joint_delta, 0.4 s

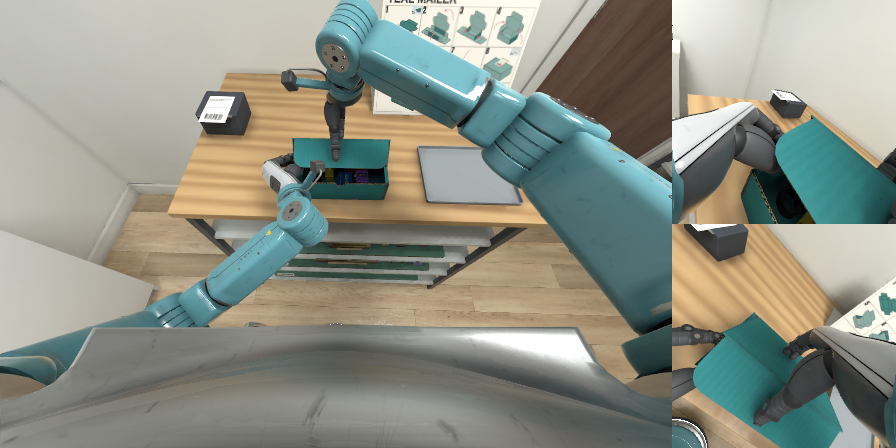R joints 81 7 -71 76 53 -94 63, 538 -1 145, -31 1 -95, 95 -2 -31, 94, tips 15 -8 124, 21 101 125, 4 101 125. L joints 22 10 -50 107 -48 -84 142, 533 98 99, 86 -28 -42, -31 -95 0, 1, tips 16 -37 125, 22 -52 126, 4 -53 124. Torso joints 310. Base. Head 0 62. Camera 131 0 527, 47 0 -88, 0 -100 0

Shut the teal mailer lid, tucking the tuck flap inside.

R499500500500501500499499t500500500i500501500m499499500 L501500500499501501499512t501507499i500491500m500492500 B500500500
